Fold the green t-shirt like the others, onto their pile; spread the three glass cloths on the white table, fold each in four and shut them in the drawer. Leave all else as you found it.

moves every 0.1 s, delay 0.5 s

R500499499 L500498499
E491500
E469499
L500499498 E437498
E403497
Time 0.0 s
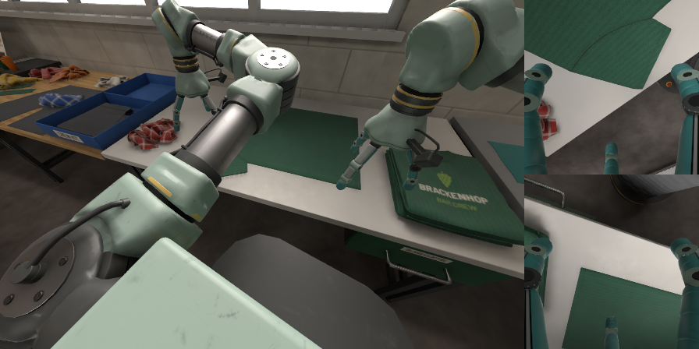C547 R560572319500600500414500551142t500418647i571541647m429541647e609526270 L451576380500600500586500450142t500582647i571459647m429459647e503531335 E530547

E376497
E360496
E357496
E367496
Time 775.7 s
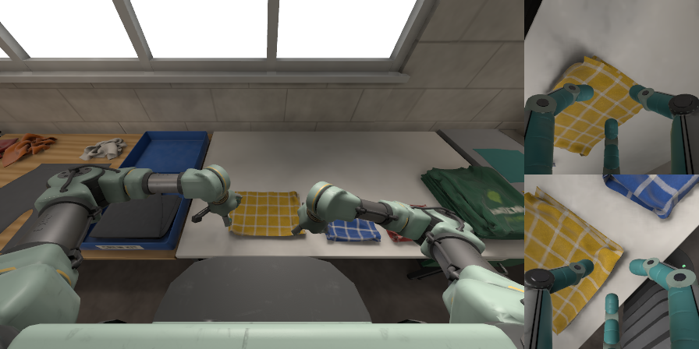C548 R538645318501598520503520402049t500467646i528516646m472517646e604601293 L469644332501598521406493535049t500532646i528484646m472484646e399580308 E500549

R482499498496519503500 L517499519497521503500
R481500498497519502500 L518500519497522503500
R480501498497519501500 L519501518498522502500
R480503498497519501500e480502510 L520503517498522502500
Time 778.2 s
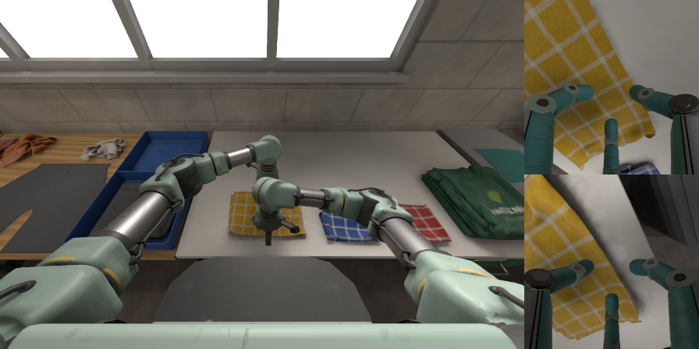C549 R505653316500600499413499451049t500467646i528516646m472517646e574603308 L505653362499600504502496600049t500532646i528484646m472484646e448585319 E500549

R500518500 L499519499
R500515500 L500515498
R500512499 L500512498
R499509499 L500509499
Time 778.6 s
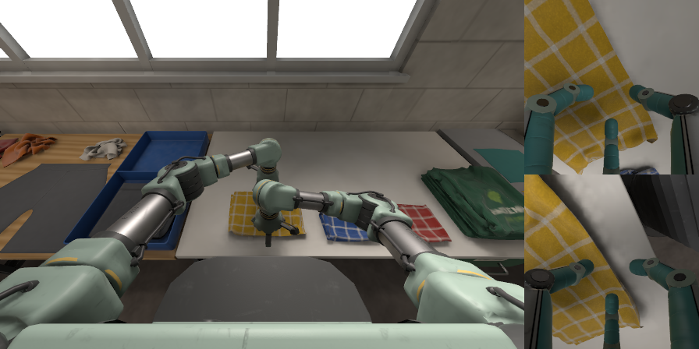C549 R505657316500600499413499451049t500467646i528516646m472517646e574605306 L505656362499600504502496600049t500532646i528484646m472484646e449587319 E500549

R499507499 L499507499
R499505499t500504499i495497499m504497499 L499505499
Rt500509498i489494497m510494497
Rt500513496i484491494m515491495 Lt500499500m501501500
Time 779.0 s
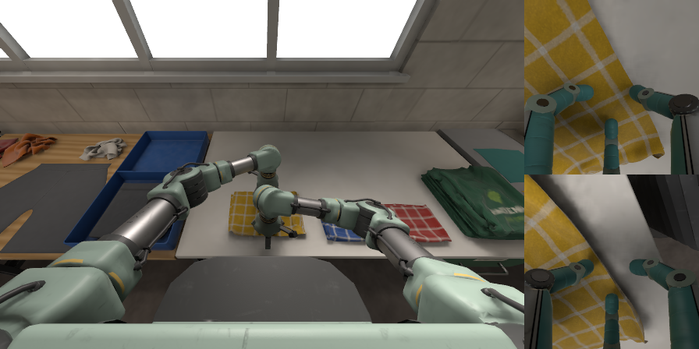C549 R505664316500600499413499451049t500467646i528516646m472517646e573609303 L505663362499600503502497600049t500532646i528484646m472484646e451591317 E500549

Rt500509498i490494496m511494497 Lt500494498i493504498m507505498
Rt500504500i497498500m504498500 Lt500489497i487508496m513508496
R500499499t500500501i502501502m499501502 Lt500488497i485509495m514509495
Ri503502503m497502503 Lt500494499i492505498m508505498
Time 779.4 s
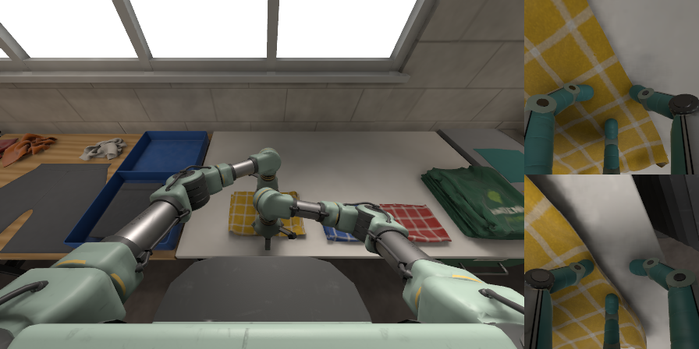C549 R505667316499600499413499451045t500469646i526515646m473515645e573611301 L505667362499600504502496600049t500532646i528484646m472484646e452592316 E500549

Rt500505499i495497499m505497499 L500498498t500491497i489506496m510506496
R500499500t500513495i485491492m515491492 L500498497t500484493i483510490m518510490
R500499501t500519491i477487485m523487485 Lt500483493i482510489m519511489
Rt500516492i481489487m519489487 L499498496t500487495i486508492
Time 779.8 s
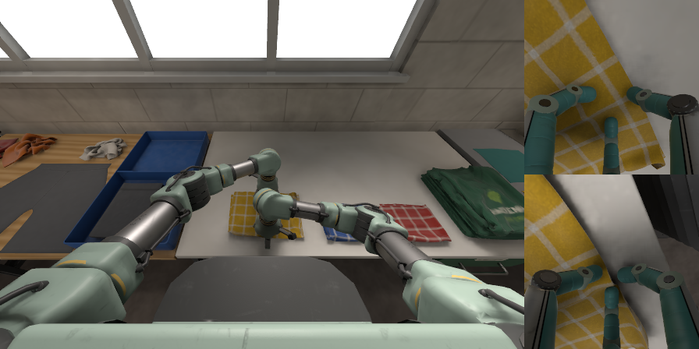C549 R505667316500600499413499451021t500479644i514508642m485509642e573612301 L505667362499600504502496600037t500527645i523487645m478487645e452593316 E500549

R500498501t500510496i487493493m513493493 Lt500491497m512506494
R499498501i487494493m513494493e498502499 L499498496t500510507i510493509m491494509
R499498501t500509496i486494492m514493492e497502499 Lt500504506i507494508m493495508
R499499501t500512494i484492490m516492490 L499498496t500498504i505495506m495496506
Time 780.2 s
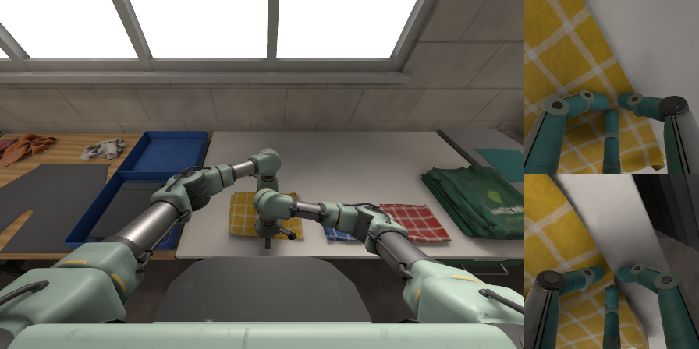C549 R505667316500600499413499451012t500484643i511506642m488507642e573612301 L505667362499600504502496600005t500513641i508496639m492496639e452593316 E500549

R500499501t500514493i482492489m517492489 Lt500492501i499500502m501500502
Rt500515492i481491488m518491488 Lt500492500i497502501m503501501
Rt500516491i480490487m519491487 Lt500494500i496502500m504502500
Rm520490486 L499498499t500495500i496503500m504502500
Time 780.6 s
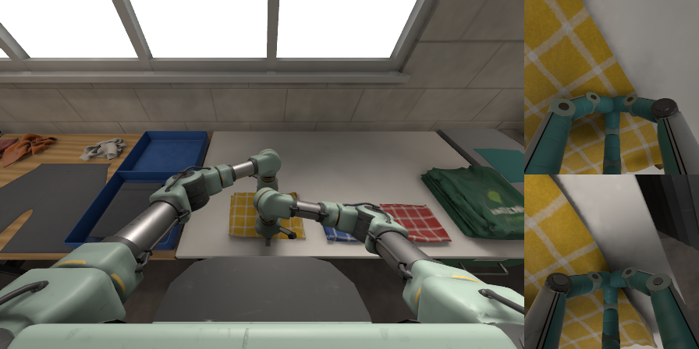C549 R505667317500600499413499451000t500493641i505501639m494502640e573612301 L505667361499600504502496600000t500510642i507498640m494498640e451593316 E500549

Rt500517490i480490485 Lt500495500i495503500m505503500
L499499499i495503500
Li494503499m506504499
Ri479489484 Li493504498m507505498
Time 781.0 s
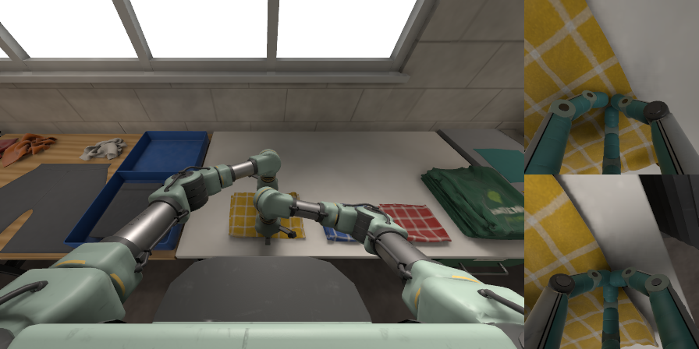C549 R505667318500600499413499451000t500492643i505502641m494502641e573612301 L505667361499600504502496600004t500507647i511494647m490494647e451593316 E500549

Li492505498
R499497499 L499499499t500489494i488507493m512507493
R499493499 L499495499t500480488i477513483m523514483
R499488499 L499490499t500472481i468518472m532519472
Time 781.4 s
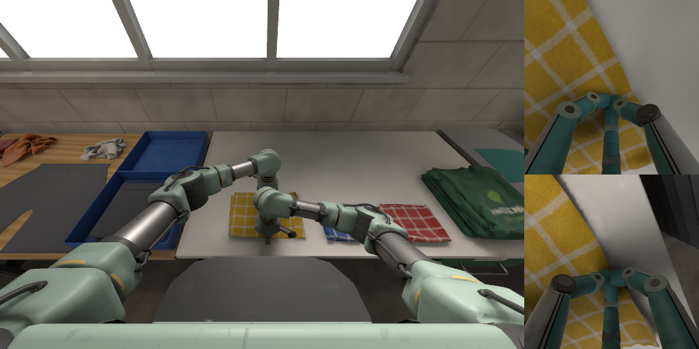C549 R505667318500600499413499451000t500493644i505502642m495502642e573612301 L505666361499600504502496600000t500504648i509495648m492495648e451593316 E500549

R500482499 L500482499t500472481i469519472m531519472
R500478499 L500478498t500473481
R500476499t500497503i504503504m497503504 L500475498
R500478499t500499503i502502504m498502504 L500477499
R500481499t500500502m499501503 L499481499t500498499i498503499m502503499
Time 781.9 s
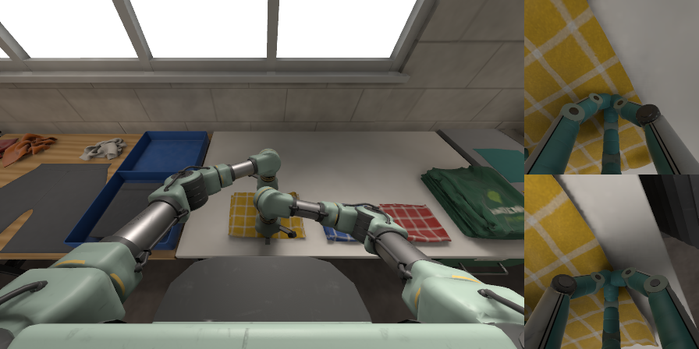C549 R505667318500600499413499451000t500493644i505502642m494503642e573612301 L505666361499600504502496600000t500504648i506496648m494495648e451592316 E500549

R500486499t500504500i498499501m502499501 L499486499t500501499
Rt500505500i497498500m504498500 Lm502503498
Rt500502499i498499499m503498499
Rt500505497i495497497m505497497 Lt500496498i494503497m505503497
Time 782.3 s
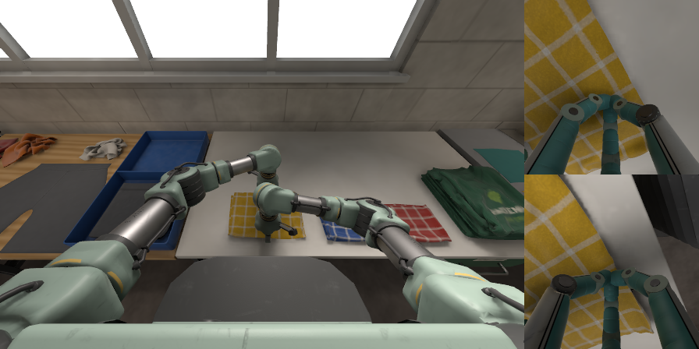C549 R505660318499600499413499451000t500491645i507503644m493504645e574606305 L505659361499600504502496600000t500503648i506495648m495495648e448589318 E500549

Rt500505497i494496497m506496497 Lt500495498m506504497
Lt500496498m505503498
Rt500505498 Li495503497
hold
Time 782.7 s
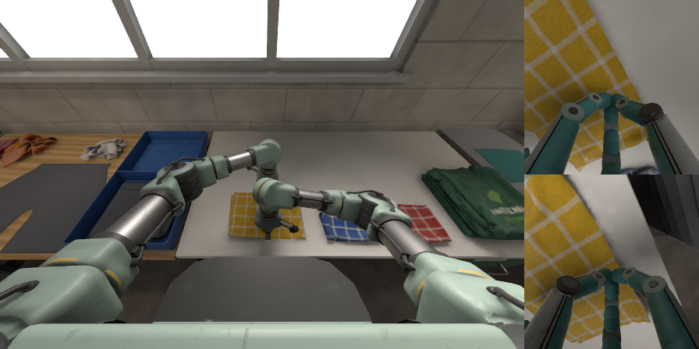C549 R505656318500600499413499451000t500493648i507504647m493505647e574604307 L505655361499600504502496600000t500507648i507496649m493496649e448587319 E500549

Ri495497497
Lm505503497
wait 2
Rt500502498i498499498m502499497 Lt500499499i498501498m502501498
Rt500490500i509505500m491505500 L499499499t500511499i508495499m491495499
R500500499t500478500i519511500m481511500 L499500499t500521499i518489499m481489499
R500501498t500476500i521512500m479512500 L499501499t500523499i521488499m479488499
R499502498 L500502500t500517499
L500502500
R499501498 L500502500t500503500i503498500
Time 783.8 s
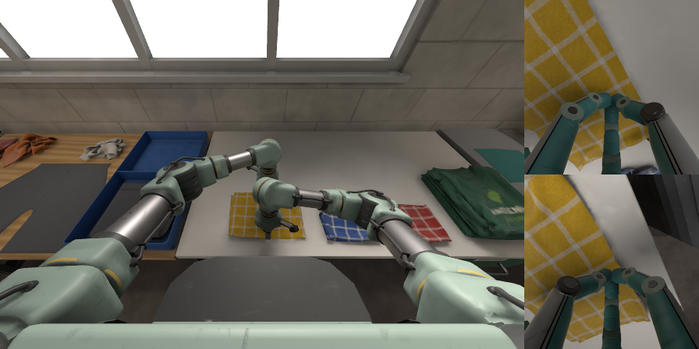C549 R505656318500600499413499451002t500491647i508504646m492505646e574604307 L505655361499600504502496600002t500509648i508496648m492495648e448587319 E500549

R500501499
R500502498 L499502500
hold
R499501498 L500502500
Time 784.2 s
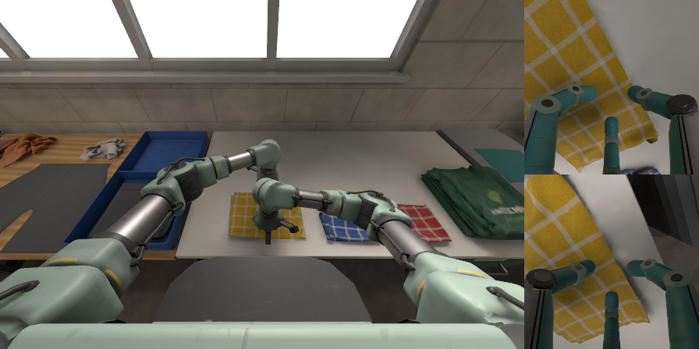C549 R505657317500600499413499451046t500468647i527515646m473516646e574604307 L505656361499600504502496600046t500532647i527485647m473484647e448587318 E500549

R499501499 L500502500
R499502499 L500502500500500499500
L499502499
R499501498 L499502499
